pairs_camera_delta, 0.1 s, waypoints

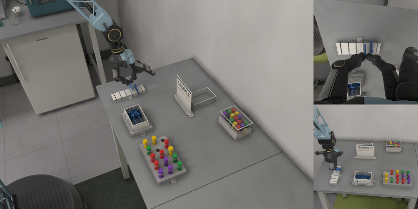R -135 -117 1342, 19 68 71, 90 -41 15, 0, tips 0 -11 175, 30 114 166, 0 9 177, -30 117 163. Base. Camera 910, -5 -73 -68

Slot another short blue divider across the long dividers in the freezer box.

position x=+1 y=-14 z=-32 rotation rx=-0.3 ry=-4.0 rz=-3.7 thumb thumb_x=+0 thumb_y=+8 thumb_z=-3 index index_x=+0 index_y=-5 index_z=+3 middle middle_x=+0 middle_y=-13 middle_z=-6 ring ring_x=+0 ring_y=-8 ring_z=+5
